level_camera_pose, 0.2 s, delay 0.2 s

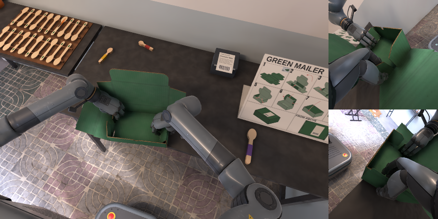R 7 851 347, 14 99 -2, -98 15 15, 33, tips 17 24 123, 26 73 125, 6 74 125, -15 72 121. L -210 852 425, 10 99 9, -93 6 35, 0, tips 17 -39 122, 24 -54 125, 6 -51 124, -13 -49 120. Base. Camera 1659, 0 88 47, 100 0 0
R502713337514599498402515515033t500500500i500500500m500500500r500500500 L447713356510599509407506535000t500500500i500500500m500500500r500500500 B500500500

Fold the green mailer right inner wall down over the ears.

R502713337514599498402514515030t501503500i500498500m500499500r500497500 L447716356509599508407506535000t502485494i499511496m500504498r500501500
